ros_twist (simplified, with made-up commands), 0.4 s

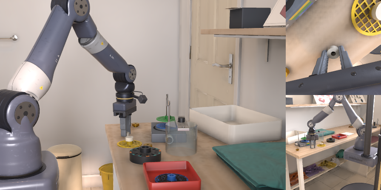R 435 284 14, 1 0 -100, -57 -82 -1, 27. Camera 162 -1097 391, 24 96 -16, 97 -24 0

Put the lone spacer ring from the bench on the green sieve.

twist: {linear: {x: 0.032, y: -0.008, z: 0.085}, angular: {x: 0.00, y: 0.00, z: 0.00}}
gripper: {position: 0.017}
